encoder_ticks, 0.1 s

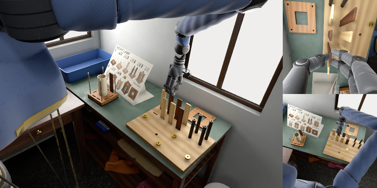R joints 96 38 -125 94 -59 6 -22, 770 -289 961, -6 2 -100, -97 23 6, 0, tips 0 -11 176, 15 12 177, -15 12 177. Torso joints 913. Camera -178 -670 1611, 70 44 -56, 56 -83 5
3141,2480,623,3117,1373,2114,1801,0,0,-11,176,15,12,177,-15,12,177,913

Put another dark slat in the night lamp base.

3152,2479,617,3121,1373,2122,1805,0,0,6,167,15,0,172,-15,0,172,914
